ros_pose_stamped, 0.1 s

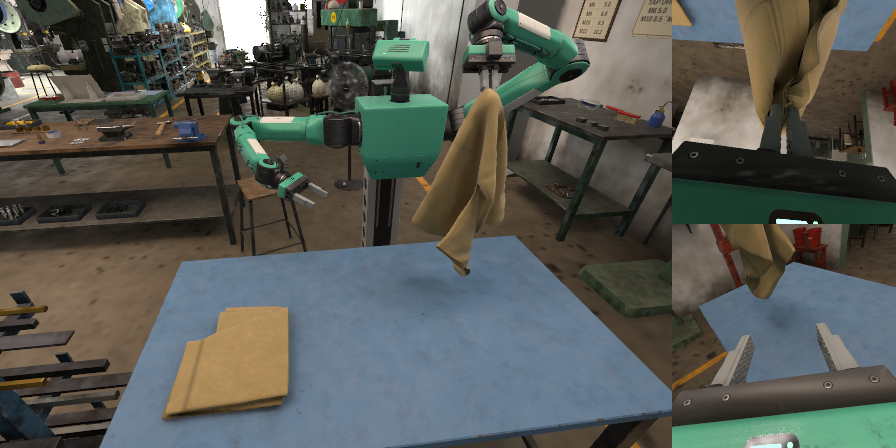R 403 -352 1054, 54 80 -26, 83 -56 0, 71. L 556 72 1389, 63 -11 -77, 16 99 0, 7. Base. Camera 1361 -388 1564, -84 8 -54, 11 99 -1
right_pose: {position: {x: 0.4030, y: -0.3522, z: 1.0539}, orientation: {x: -0.703, y: -0.371, z: -0.537, w: 0.283}}
right_gripper: {position: 0.0710}
left_pose: {position: {x: 0.5560, y: 0.0720, z: 1.3891}, orientation: {x: 0.077, y: 0.937, z: -0.029, w: 0.339}}
left_gripper: {position: 0.0068}
base: {forward: 0.0000, left: 0.0000, turn_left: 0.000}

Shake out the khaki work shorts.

right_pose: {position: {x: 0.4029, y: -0.3522, z: 1.0540}, orientation: {x: -0.703, y: -0.371, z: -0.537, w: 0.283}}
left_pose: {position: {x: 0.5559, y: 0.0720, z: 1.3897}, orientation: {x: 0.077, y: 0.936, z: -0.029, w: 0.341}}
left_gripper: {position: 0.0057}
base: {forward: -0.0001, left: -0.0001, turn_left: 0.000}
